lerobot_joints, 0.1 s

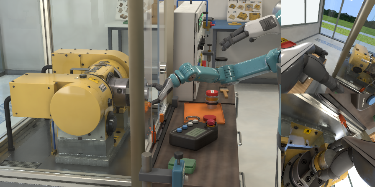R joints 68 34 -55 92 -150 51 83, 721 -180 199, 99 -14 0, 9 64 -76, 63, tips 16 9 124, 21 86 125, 4 86 125. L joints 114 80 -37 117 97 -94 95, 401 333 519, 44 -67 -60, -82 -57 4, 96, tips 15 12 123, 21 -106 124, 4 -106 125. Torso joints 255. Base. Camera 628 1638 750, 5 -96 -29, -100 -5 -1
{"right_j1.pos": 68.0, "right_j2.pos": 33.6, "right_j3.pos": -55.0, "right_j4.pos": 91.9, "right_j5.pos": -149.9, "right_j6.pos": 50.6, "right_j7.pos": 83.0, "right_grip.pos": 65, "right_thumb_x.pos": 16.5, "right_thumb_y.pos": 8.6, "right_thumb_z.pos": 124.4, "right_index_x.pos": 21.2, "right_index_y.pos": 86.1, "right_index_z.pos": 125.4, "right_middle_x.pos": 3.9, "right_middle_y.pos": 86.2, "right_middle_z.pos": 125.2, "left_j1.pos": 113.7, "left_j2.pos": 80.5, "left_j3.pos": -36.7, "left_j4.pos": 116.7, "left_j5.pos": 96.9, "left_j6.pos": -94.3, "left_j7.pos": 94.8, "left_grip.pos": 100, "left_thumb_x.pos": 15.1, "left_thumb_y.pos": 11.9, "left_thumb_z.pos": 123.1, "left_index_x.pos": 21.2, "left_index_y.pos": -105.6, "left_index_z.pos": 124.3, "left_middle_x.pos": 4.1, "left_middle_y.pos": -106.2, "left_middle_z.pos": 125.3, "t1.pos": 254.9, "forward.pos": 0.0, "left.pos": 0.0, "turn_left.pos": 0.0}

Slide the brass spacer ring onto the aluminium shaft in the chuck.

{"right_j1.pos": 67.3, "right_j2.pos": 34.2, "right_j3.pos": -54.8, "right_j4.pos": 93.6, "right_j5.pos": -150.4, "right_j6.pos": 51.3, "right_j7.pos": 83.7, "right_grip.pos": 71, "right_thumb_x.pos": 16.5, "right_thumb_y.pos": 2.5, "right_thumb_z.pos": 124.4, "right_index_x.pos": 21.2, "right_index_y.pos": 91.0, "right_index_z.pos": 125.4, "right_middle_x.pos": 3.9, "right_middle_y.pos": 91.6, "right_middle_z.pos": 125.2, "left_j1.pos": 113.8, "left_j2.pos": 80.5, "left_j3.pos": -36.7, "left_j4.pos": 116.7, "left_j5.pos": 96.9, "left_j6.pos": -94.3, "left_j7.pos": 94.8, "left_grip.pos": 100, "left_thumb_x.pos": 15.1, "left_thumb_y.pos": 11.9, "left_thumb_z.pos": 123.1, "left_index_x.pos": 21.2, "left_index_y.pos": -105.6, "left_index_z.pos": 124.3, "left_middle_x.pos": 4.1, "left_middle_y.pos": -106.1, "left_middle_z.pos": 125.3, "t1.pos": 254.9, "forward.pos": -0.1, "left.pos": -0.1, "turn_left.pos": 0.0}
